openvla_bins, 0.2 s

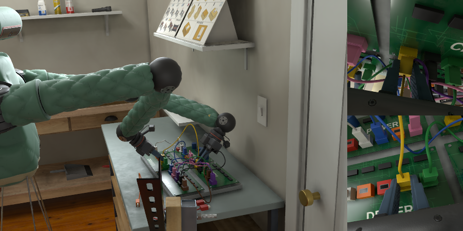R -59 190 1807, 71 58 41, 33 24 -91, 19. L 108 201 1733, -58 82 3, 32 25 -91, 19. Base. Camera 745, -5 -96 -28

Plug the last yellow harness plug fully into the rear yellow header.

128 128 128 128 128 127 1 128 128 128 128 128 128 0 128 128 128
